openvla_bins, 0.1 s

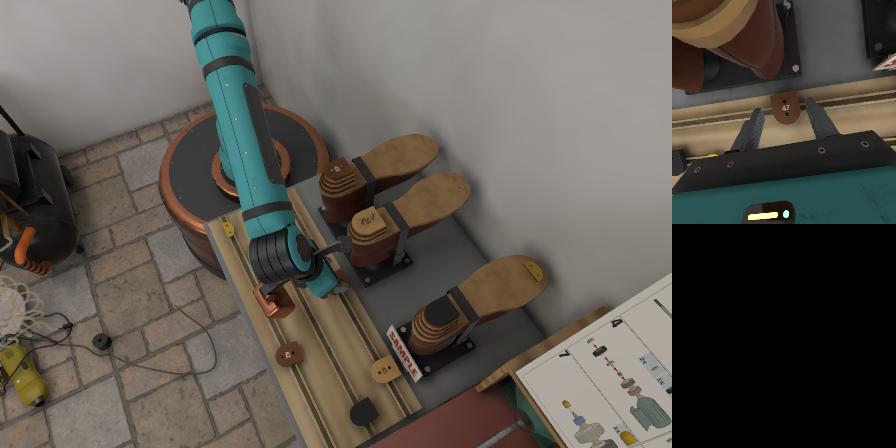R -4 104 955, 39 24 89, 52 74 -43, 58. Camera 1707, 0 -50 -86

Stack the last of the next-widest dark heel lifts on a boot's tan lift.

129 128 128 128 128 128 135
